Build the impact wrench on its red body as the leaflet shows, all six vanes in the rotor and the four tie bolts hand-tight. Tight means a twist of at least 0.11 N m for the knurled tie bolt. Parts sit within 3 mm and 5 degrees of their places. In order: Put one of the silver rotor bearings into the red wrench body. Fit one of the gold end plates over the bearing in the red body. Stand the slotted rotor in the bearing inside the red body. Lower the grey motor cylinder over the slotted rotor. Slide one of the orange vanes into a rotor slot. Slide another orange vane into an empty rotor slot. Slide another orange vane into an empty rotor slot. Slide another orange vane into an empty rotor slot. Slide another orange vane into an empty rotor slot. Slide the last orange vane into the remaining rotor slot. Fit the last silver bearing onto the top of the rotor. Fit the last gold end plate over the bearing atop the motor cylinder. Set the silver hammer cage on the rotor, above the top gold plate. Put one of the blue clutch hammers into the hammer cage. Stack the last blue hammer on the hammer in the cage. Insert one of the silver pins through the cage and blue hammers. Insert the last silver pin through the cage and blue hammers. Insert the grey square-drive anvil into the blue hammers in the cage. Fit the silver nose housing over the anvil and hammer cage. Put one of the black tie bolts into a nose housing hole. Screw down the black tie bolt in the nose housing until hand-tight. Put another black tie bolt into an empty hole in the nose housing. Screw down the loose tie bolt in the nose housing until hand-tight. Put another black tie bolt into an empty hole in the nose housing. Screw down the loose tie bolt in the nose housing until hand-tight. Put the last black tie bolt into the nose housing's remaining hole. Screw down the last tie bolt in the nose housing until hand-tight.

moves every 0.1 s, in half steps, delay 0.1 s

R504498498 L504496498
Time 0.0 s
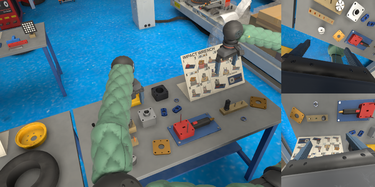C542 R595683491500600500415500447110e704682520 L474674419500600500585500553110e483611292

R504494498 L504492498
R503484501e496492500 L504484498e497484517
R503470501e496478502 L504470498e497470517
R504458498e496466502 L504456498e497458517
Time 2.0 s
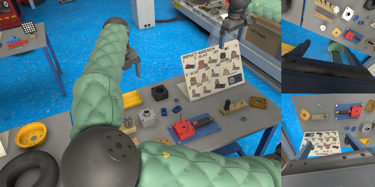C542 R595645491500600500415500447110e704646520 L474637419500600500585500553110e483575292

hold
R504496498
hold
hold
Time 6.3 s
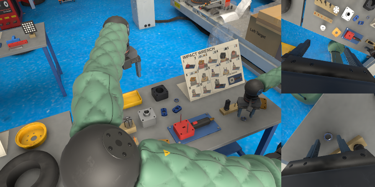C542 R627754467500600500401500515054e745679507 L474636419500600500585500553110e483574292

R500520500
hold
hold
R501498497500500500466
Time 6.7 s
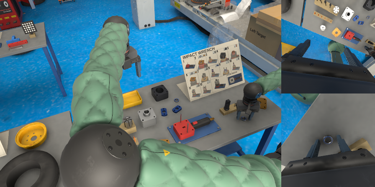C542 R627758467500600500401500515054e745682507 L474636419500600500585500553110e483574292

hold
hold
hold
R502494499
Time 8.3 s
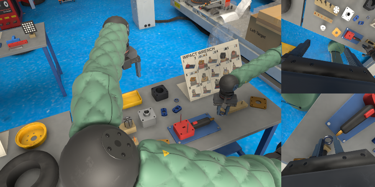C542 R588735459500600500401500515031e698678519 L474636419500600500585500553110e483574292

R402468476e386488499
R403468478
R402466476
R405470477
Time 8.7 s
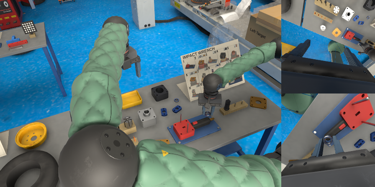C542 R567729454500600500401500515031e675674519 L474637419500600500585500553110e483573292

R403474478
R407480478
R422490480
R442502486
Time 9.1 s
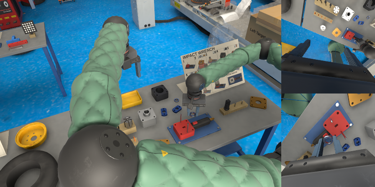C542 R547724450501600500401501515031e653672516 L474637419500600500585500553110e483573292

R471518494
R490536498
R500556500
R502570499
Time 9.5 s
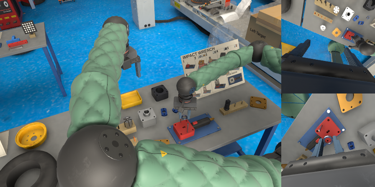C542 R538728448500600500401500515031e646675513 L474637419500600500585500553110e483573292

R504570498
R502556499
R504534498
R502510499
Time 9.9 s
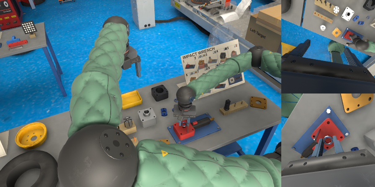C542 R538742448500600500401500515031e646682512 L474637419500600500585500553110e483573292

hold
hold
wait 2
R504502500
R505506502
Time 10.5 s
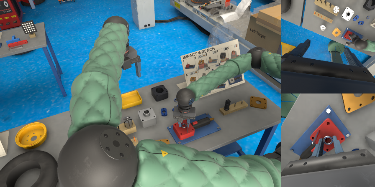C542 R538744448500600500401500515031e646683512 L474636419500600500585500553110e483573292

R505508502
R504506500
R504504498
hold
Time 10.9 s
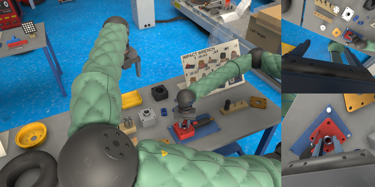C542 R538746448500600500401500515031e647684512 L474636419500600500585500553110e483573292

R502498499
hold
hold
R501498497
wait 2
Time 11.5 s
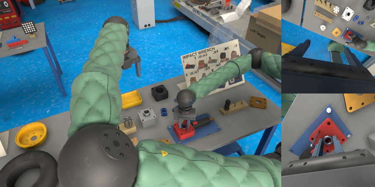C542 R538746448500600500401500515031e647684512 L474637419500600500585500553110e483573292

hold
R502498499500500500516
hold
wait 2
R504484498
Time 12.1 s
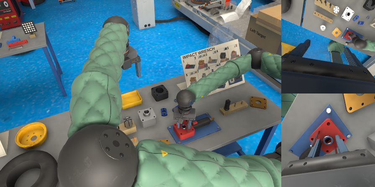C542 R538746448500600500401500515047e647684512 L474637419500600500585500553110e483573292

R504460498
R502434499
R502416499
R505416502
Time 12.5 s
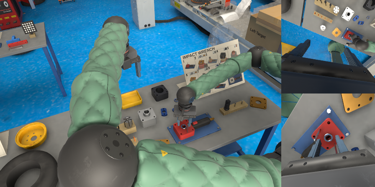C542 R538739448500600500401500515047e646681512 L474636419500600500585500553110e483573292

R512434503500502500500
R529454510500502500505
R554466520500502500500
R577474531500504500507
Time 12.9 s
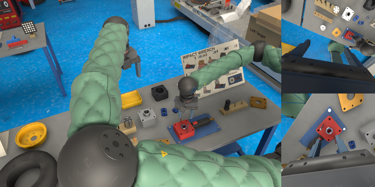C542 R541725449500600500401500516050e648674514 L474637419500600500585500553110e483573292

R593484537500504500500
R601492540500504500506
R603498539500506500500
R599500539499506498505e605498511
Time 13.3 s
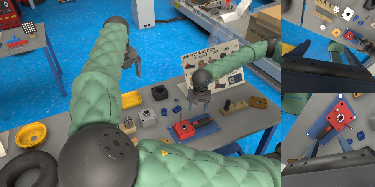C542 R559722456499600500402499518063e668672519 L474636419500600500585500553110e483573292

R600502541501504497500e608494508
R600504541502504499506e609498501
R601508540500506500500e615500495
R602508542500506500505
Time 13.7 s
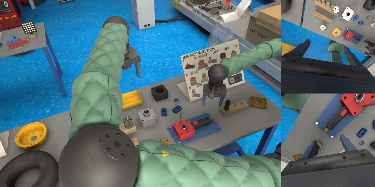C542 R579723465500600501402500522074e692671521 L474637419500600500585500553110e483574292

R602508542499504498500
R602508542499504498506
R601510540500506500500
R601512538500506500505
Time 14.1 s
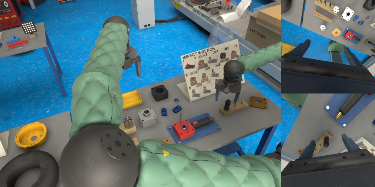C542 R600725474500600500403500525085e719670517 L474636419500600500585500553110e483574292

R601514538
R600516541500504500505e612488455
R600518543500506500500
R599522539500506500506
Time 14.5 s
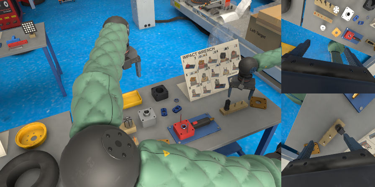C542 R621728482500600500404500529095e745669509 L474636419500600500585500553110e483574292

R596526538
R593532537501504497505
R592538538502506499500
R585550534500504500503
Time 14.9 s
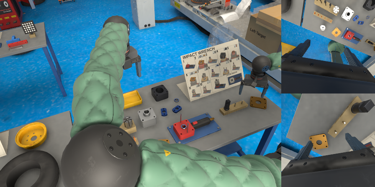C542 R642734491500600500405500532106e767668496 L474636419500600500585500553110e483574292

R575560531500504500500
R554564520
R535562512e512506488
R515544504e496504502
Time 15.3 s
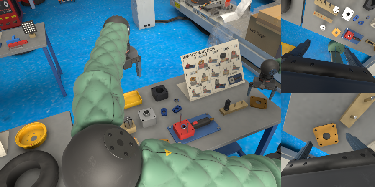C542 R657747497500600500406500535109e780667485 L474636419500600500585500553110e482574292

R506520499
hold
hold
hold
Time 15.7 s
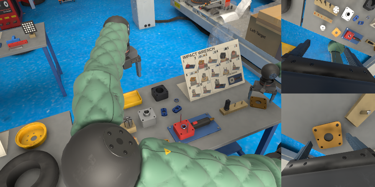C542 R659753498500600500406500535109e781668484 L474636419500600500585500553110e482574292

hold
hold
R497498499
hold
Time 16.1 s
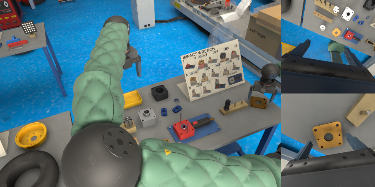C542 R659753498500600500406500535109e781668484 L474636419500600500585500553110e482574292

hold
hold
R501512497
R502524499
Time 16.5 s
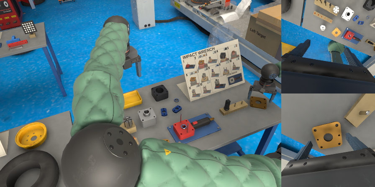C542 R659753498500600500406500535109e781668484 L474636419500600500585500553110e483574292

R502526499
R500518500
R499508498
hold
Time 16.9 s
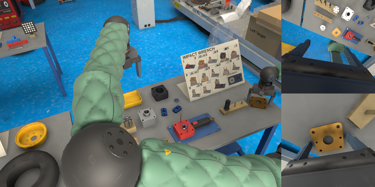C542 R659758498500600500406500535109e780669485 L474636419500600500585500553110e482574292

hold
R501496497500500500471
hold
hold
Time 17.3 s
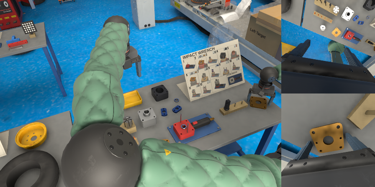C542 R659758498500600500406500535097e780669485 L474636419500600500585500553110e482574292

hold
R499494498
R499472498
R496446495500502500500
R482422491500504500500
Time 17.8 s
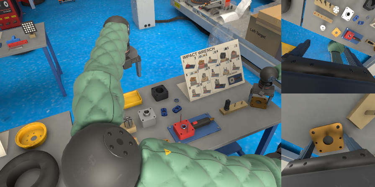C542 R659757498500600500406500535092e780669485 L474636419500600500585500553110e482574292

R464410484500508500500
R440416473500512500500
R424430468500514500500e430498558
R413442462500516500500
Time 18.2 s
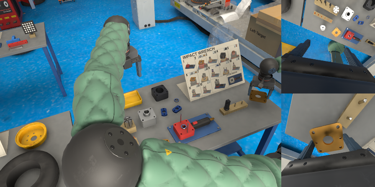C542 R652741495500600500408500540092e777667488 L474636419500600500585500553110e483574292

R408450460500518500500
R404460458500518500500
R401466457500520500500
R401470457500520500500
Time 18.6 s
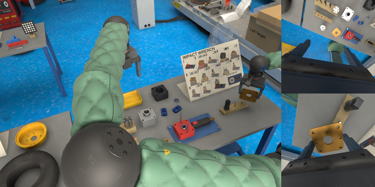C542 R633731488500600500414500551092e758668502 L474636419500600500585500553110e483574292

R404474458500520500500e379510554
R401478457501520502500e372506548
R402480458501518502500e371508540
R402484458500518500500e372512535
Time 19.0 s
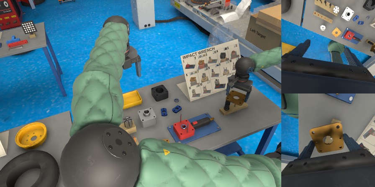C542 R612726479500600500423500564092e733670513 L474636419500600500585500553110e483573292

R401484457500520500500e367508529
R401484457501520502500
R401486457501520502500
R404486458501520502500
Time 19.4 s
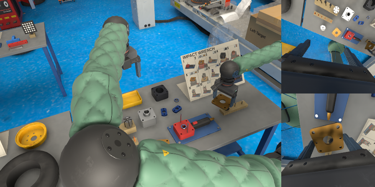C542 R591724470501600500433500574092e706672519 L474637419500600500585500553110e483574292

R404488458501520502500
R405488459501520502500
R405490459498518501500
R404490458498518501500e384506485
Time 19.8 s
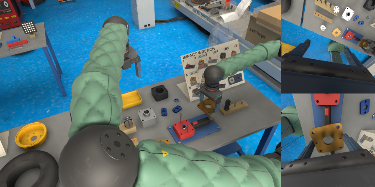C542 R569723461501600501445500583092e680674520 L474637419500600500585500553110e483574292

R404494458501520502500e389502482
R405496459501520502500e391504477
R413502462501518502500
R435508471501514502500
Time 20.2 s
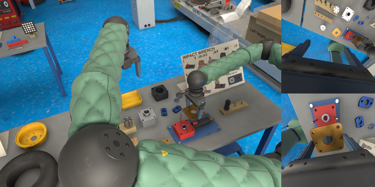C542 R548722452501600500457500590092e656674516 L474637419500600500585500553110e483573292

R462512481500508500500
R485506492
hold
hold
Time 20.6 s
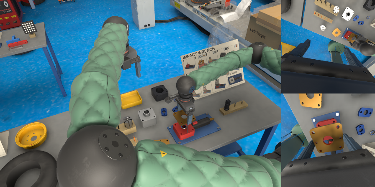C542 R538725448501600500464500593092e645676513 L474637419500600500585500553110e483573292

hold
R502496499
hold
R504496500
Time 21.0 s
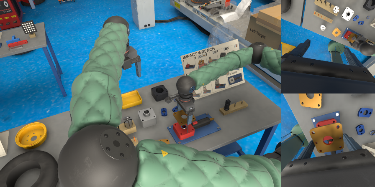C542 R538725448501600500464500593092e645676513 L474636419500600500585500553110e483573292

hold
hold
hold
hold
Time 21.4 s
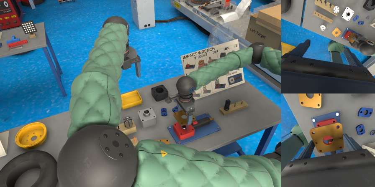C542 R538725448501600500464500593092e646676513 L474637419500600500585500553110e483573292

hold
R504502498
R504508498501500502500
R504512498
R504512498
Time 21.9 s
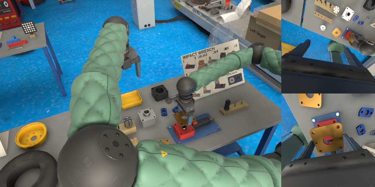C542 R538727448500600500464500593092e646677513 L474637419500600500585500553110e483573292

R503522501
R503532501
R502540499
R502542499
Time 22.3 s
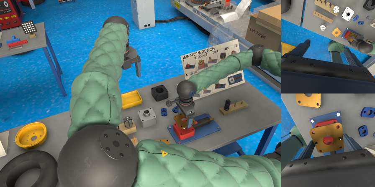C542 R538733448500600500464500593092e646680512 L474636419500600500585500553110e483573292

R502538499
R503534501
R503524501
R502516499
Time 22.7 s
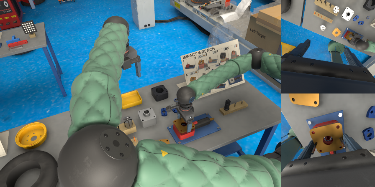C542 R538742448500600500464500593092e647685512 L474637419500600500585500553110e483573292

R502508499
R503506501
R503502501
hold
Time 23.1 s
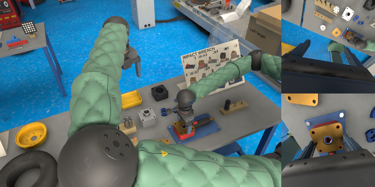C542 R538746448500600500464500593092e647687511 L474637419500600500585500553110e483573292

hold
R502500499500500500515
hold
hold
hold
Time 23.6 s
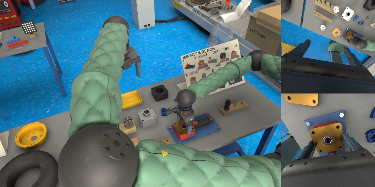C542 R538746448500600500464500593106e647687511 L474636419500600500585500553110e483573292

hold
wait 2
R504496500
hold
hold
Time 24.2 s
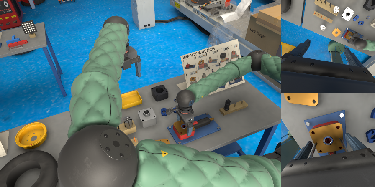C542 R538746448500600500464500593107e647687511 L474636419500600500585500553110e483573292

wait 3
R504496498
hold
R502496499
R502496499
hold
hold
L504496498
L501496497
L499496494503500501500
